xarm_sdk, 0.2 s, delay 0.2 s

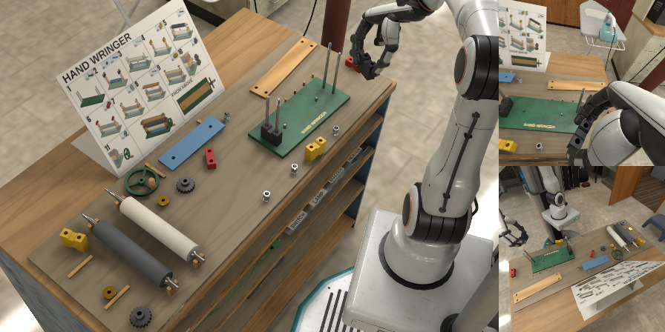R 287 -410 197, 8 38 -92, 75 -63 -19, 47, tips 22 32 176, 34 97 177, 8 105 178, -15 61 79, -31 59 72. Camera 212 754 1172, 20 -59 -78, -94 -33 1
arm.set_servo_cartesian([287.4, -409.6, 197.3, -168.2, -19.6, 46.0])
arm.set_gripper_position(294)
arm.move_thumb(21.8, 32.4, 175.8)
arm.move_index(33.8, 96.9, 177.4)
arm.move_middle(8.2, 104.6, 177.9)
arm.move_ring(-14.6, 60.6, 79.4)
arm.move_little(-31.0, 59.2, 72.4)

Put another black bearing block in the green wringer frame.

arm.set_servo_cartesian([347.1, -439.7, 229.5, -168.1, -19.7, 63.0])
arm.set_gripper_position(204)
arm.move_thumb(20.9, 56.4, 169.9)
arm.move_index(31.9, 88.6, 175.4)
arm.move_middle(8.7, 88.9, 173.3)
arm.move_ring(-14.6, 60.8, 79.1)
arm.move_little(-30.2, 59.0, 72.9)
